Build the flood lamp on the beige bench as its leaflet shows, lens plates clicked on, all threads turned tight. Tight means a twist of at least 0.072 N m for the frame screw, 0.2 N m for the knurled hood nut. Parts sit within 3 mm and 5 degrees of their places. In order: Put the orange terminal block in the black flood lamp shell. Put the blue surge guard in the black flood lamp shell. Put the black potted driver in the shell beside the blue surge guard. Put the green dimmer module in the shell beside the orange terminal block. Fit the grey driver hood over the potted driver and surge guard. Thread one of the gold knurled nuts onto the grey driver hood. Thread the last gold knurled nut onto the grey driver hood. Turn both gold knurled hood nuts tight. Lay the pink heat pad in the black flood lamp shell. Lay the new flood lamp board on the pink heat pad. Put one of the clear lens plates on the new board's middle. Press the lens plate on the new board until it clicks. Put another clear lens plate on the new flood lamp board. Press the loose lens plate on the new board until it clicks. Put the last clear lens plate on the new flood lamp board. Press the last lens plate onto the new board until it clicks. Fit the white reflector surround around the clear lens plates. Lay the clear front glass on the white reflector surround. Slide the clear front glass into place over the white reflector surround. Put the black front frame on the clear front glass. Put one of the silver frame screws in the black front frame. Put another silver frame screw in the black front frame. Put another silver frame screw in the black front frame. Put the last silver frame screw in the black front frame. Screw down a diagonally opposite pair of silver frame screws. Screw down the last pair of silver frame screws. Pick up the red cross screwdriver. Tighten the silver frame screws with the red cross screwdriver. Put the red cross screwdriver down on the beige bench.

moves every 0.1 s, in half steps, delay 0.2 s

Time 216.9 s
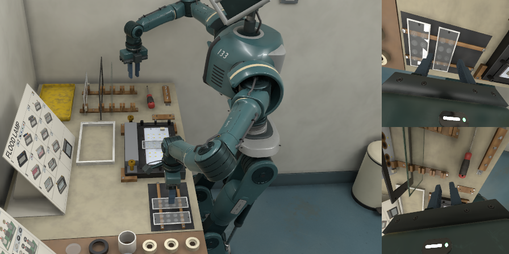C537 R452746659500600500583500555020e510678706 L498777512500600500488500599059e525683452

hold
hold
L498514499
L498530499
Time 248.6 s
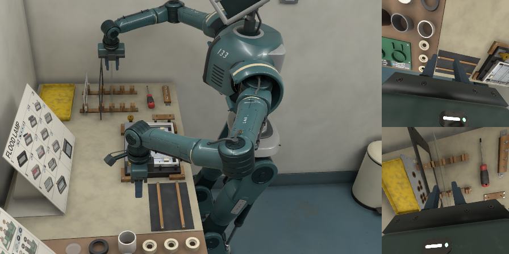C537 R427745671497597526599500513030e493683695 L473746486500600500488500599040e536675448

hold
hold
R500500500
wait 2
R498510491
R496522483499498498500
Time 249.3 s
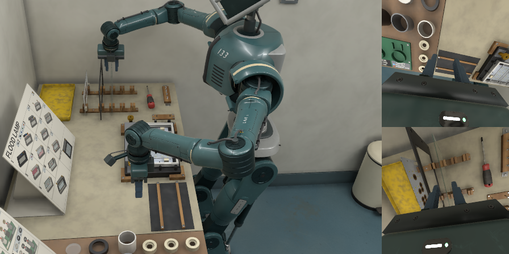C537 R426746671496596526599501512030e493683695 L473746486500600500488500599040e536675448

R497536487
R498542499e497510495
R498540506e501508498
R498530506e499504498
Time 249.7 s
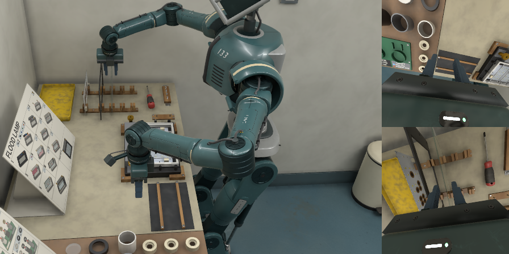C537 R426752669497597526599499513030e491685693 L473746486500600500488500599040e536675448

R499518504
hold
hold
R500500500500500500470
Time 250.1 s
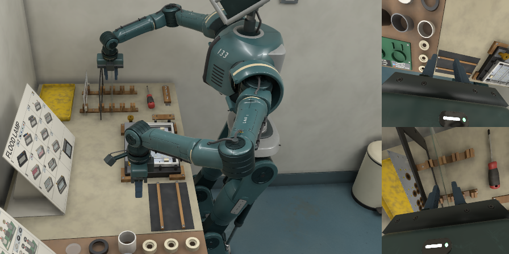C537 R426756670497597525599499513030e491686693 L473746486500600500488500599040e536675448

hold
hold
hold
hold
hold
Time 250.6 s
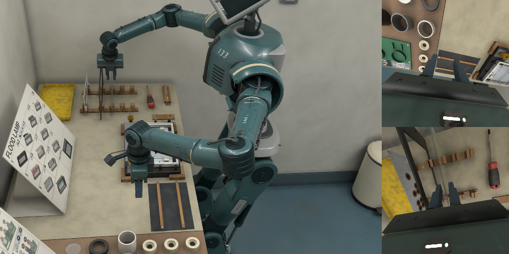C537 R426756670497597525599499513008e491686693 L473746486500600500488500599040e536675448

hold
hold
L506504518500500500460
L513510538
L523516564
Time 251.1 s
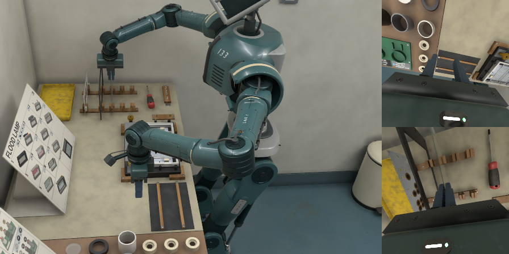C537 R426756670497597526599499513004e491686693 L473746486500600500488500599040e536675448

L528522584
L531524595
L535526598
L536526600e439512528
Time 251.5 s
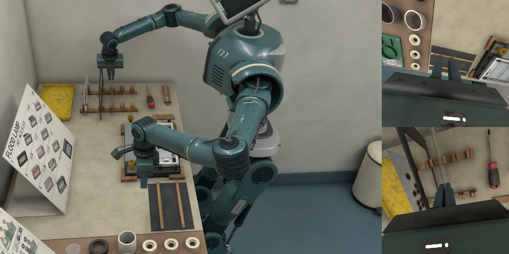C537 R426756670497597526599499513004e491686693 L478750503500600500488500599001e529677450

L534526600e431512536
L534524600
L534526600
L534526600
